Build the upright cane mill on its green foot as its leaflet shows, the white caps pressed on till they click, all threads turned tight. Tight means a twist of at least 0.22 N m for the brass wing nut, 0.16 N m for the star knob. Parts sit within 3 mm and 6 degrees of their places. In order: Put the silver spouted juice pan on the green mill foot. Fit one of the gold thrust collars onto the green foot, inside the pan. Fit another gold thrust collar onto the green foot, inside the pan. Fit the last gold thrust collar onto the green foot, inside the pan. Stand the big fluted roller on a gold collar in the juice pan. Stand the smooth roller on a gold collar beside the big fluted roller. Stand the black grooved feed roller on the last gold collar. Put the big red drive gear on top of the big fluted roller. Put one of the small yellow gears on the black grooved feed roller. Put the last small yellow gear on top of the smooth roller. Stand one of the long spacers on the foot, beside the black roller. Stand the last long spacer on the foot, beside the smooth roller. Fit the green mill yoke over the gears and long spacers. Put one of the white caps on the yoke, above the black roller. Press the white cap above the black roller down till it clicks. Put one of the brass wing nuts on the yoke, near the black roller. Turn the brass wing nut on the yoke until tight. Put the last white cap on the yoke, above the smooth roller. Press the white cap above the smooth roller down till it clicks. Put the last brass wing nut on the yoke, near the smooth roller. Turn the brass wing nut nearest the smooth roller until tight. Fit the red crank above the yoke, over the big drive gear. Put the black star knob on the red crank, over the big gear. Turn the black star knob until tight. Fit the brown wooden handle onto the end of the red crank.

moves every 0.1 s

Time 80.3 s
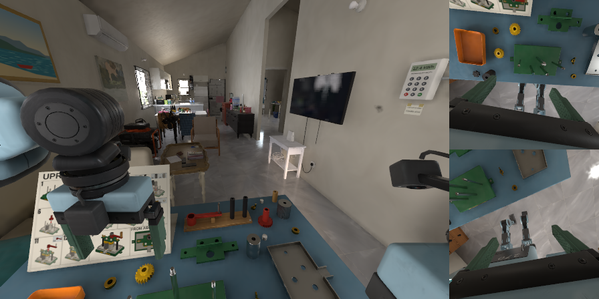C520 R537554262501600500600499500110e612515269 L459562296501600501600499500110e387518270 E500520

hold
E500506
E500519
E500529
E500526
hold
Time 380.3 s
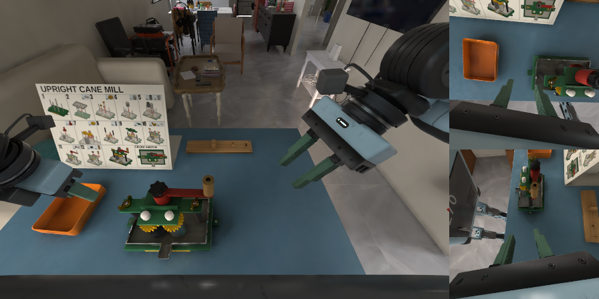C548 R529563291448584487474499597039e625547275 L423581290503598517598500482044e356540241 E500548

hold
hold
L494497500
L487494500
L476489500
L467485500
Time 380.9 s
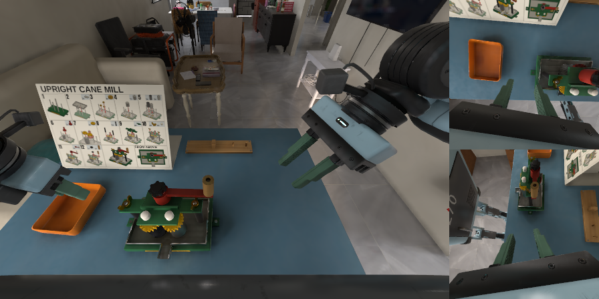C548 R529563291448584487474499597039e624547275 L417578290503598517598500482044e355540236 E500548

L463484499
L464485499
L472488500
L482492500
L491496501
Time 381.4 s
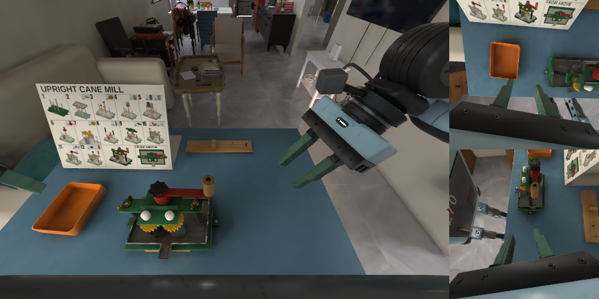C548 R529563291448584487474499597039e624547275 L401571290503598517598500482044e353540223 E500548

hold
hold
hold
hold
hold
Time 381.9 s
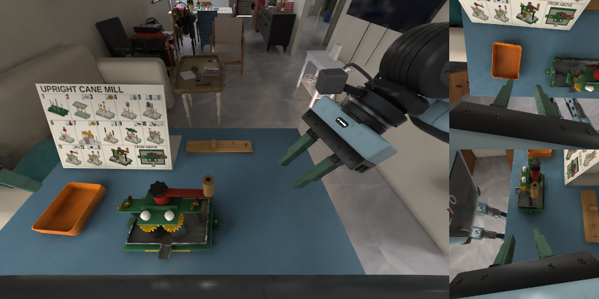C548 R529563291448584487474499597039e624547275 L400571290503598517598500482044e353540223 E500548

hold
hold
hold
hold
hold
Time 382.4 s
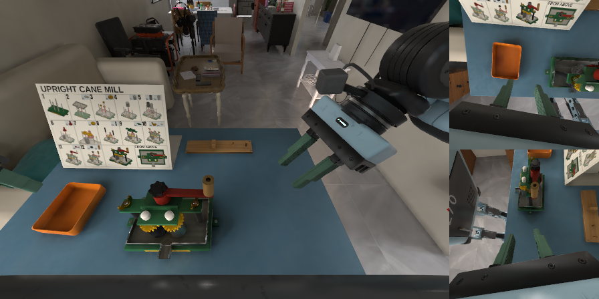C548 R529563291448584487474499597039e624547275 L400571290503598517598500482044e353540223 E500548

done
